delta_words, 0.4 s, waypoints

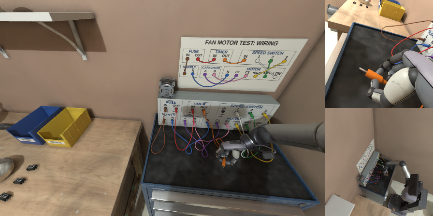R 249 493 263, -26 87 -41, -86 -1 51, 2, tips 14 28 90, 16 48 92, 5 37 53, -9 36 47. Base. Head 6 38. Camera 1530, 0 61 79, 100 0 0

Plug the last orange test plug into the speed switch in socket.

R right 4 up 14 away 4 tipnear 3 cw 20 tipright 2 close 2t501506497i501493496m500500500r500500500 B500500500 E500500
